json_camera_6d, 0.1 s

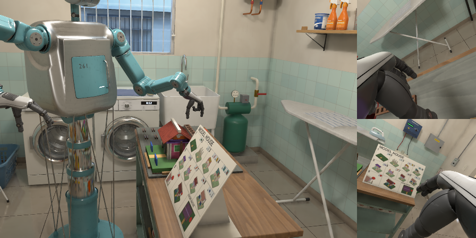R -478 22 1030, 30 84 46, 95 -21 -25, 96, tips 15 -12 123, 21 106 124, 4 106 125. L 89 -19 1678, -3 96 27, -85 12 -52, 52, tips 15 -1 124, 15 -93 126, 6 -44 74. Base. Camera 1450, 4 -96 -27
{"right": {"position": [-0.478, 0.022, 1.030], "rotation": [0.111, -0.508, 0.854, 0.947, -0.206, -0.246], "gripper": 0.096, "thumb": [0.015, -0.012, 0.123], "index": [0.021, 0.106, 0.124], "middle": [0.004, 0.106, 0.125]}, "left": {"position": [0.089, -0.019, 1.678], "rotation": [0.531, 0.246, -0.811, -0.847, 0.118, -0.519], "gripper": 0.052, "thumb": [0.015, -0.001, 0.124], "index": [0.015, -0.093, 0.126], "middle": [0.006, -0.044, 0.074]}, "base": [0.000, 0.000, 0.000]}

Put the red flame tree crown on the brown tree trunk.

{"right": {"position": [-0.479, 0.022, 1.030], "rotation": [0.112, -0.508, 0.854, 0.947, -0.206, -0.246], "gripper": 0.096, "thumb": [0.015, -0.012, 0.123], "index": [0.021, 0.106, 0.124], "middle": [0.004, 0.106, 0.125]}, "left": {"position": [0.102, -0.021, 1.730], "rotation": [0.581, 0.246, -0.775, -0.813, 0.130, -0.568], "gripper": 0.052, "thumb": [0.015, -0.001, 0.124], "index": [0.015, -0.093, 0.126], "middle": [0.006, -0.044, 0.074]}, "base": [0.000, 0.000, 0.000]}
